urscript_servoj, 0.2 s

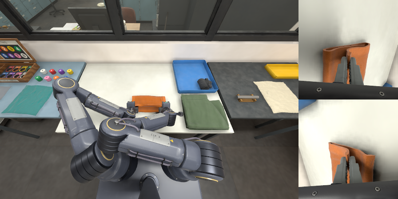R joints -78 95 -60 138 -17 -47 -8, 418 -108 819, 70 0 -71, -71 0 -70, 4. L joints 28 71 42 138 -150 83 31, 417 116 820, 71 0 -71, 71 0 71, 4. Torso joints 514. Base. Head 0 58. Camera 41 1 1513, 53 0 -85, 0 -100 0
servoj([-1.3561, 1.6562, -1.0460, 2.4000, -0.2883, -0.8164, -0.1445]) # right
rq_move(245) # right
servoj([0.4916, 1.2350, 0.7351, 2.4124, -2.6187, 1.4461, 0.5341]) # left
rq_move(245) # left
set_torso([0.514])
set_base([0.000, 0.000, 0.0000])
set_head([-0.0009, 1.0107])

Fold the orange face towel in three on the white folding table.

servoj([-1.3534, 1.6540, -1.0258, 2.4063, -0.2559, -0.8192, -0.1710]) # right
rq_move(255) # right
servoj([0.4933, 1.2418, 0.7264, 2.4178, -2.6322, 1.4545, 0.5407]) # left
rq_move(255) # left
set_base([0.000, 0.000, 0.0001])
set_head([-0.0020, 1.0108])
